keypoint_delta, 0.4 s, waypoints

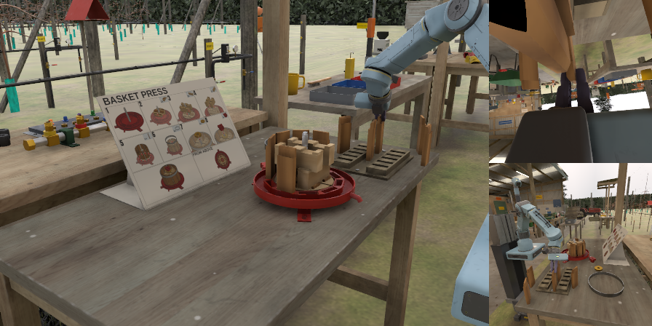R 442 327 1398, 28 81 51, -88 0 48, 8. Base. Camera 1256, 0 32 95, 100 1 0

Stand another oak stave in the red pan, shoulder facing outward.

R498356499494500503508500496 B500500500
